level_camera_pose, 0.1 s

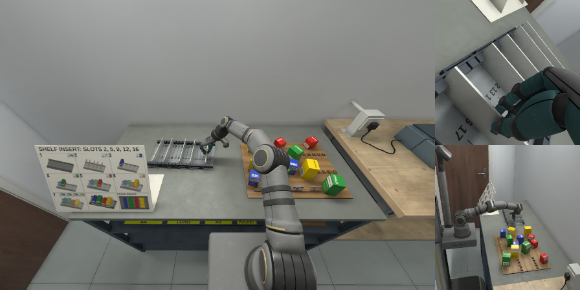R -59 631 555, -3 100 0, -100 -3 0, 1, tips 11 33 105, 20 47 105, 3 46 106. Base. Head 0 46. Camera 682, 0 72 70, 100 0 0
R485658389497600500400497500001t500500500i500500500m500500500 B500500500 E500500

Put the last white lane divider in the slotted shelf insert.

R485658389497600500400497500005t500498500i500503500m499502500
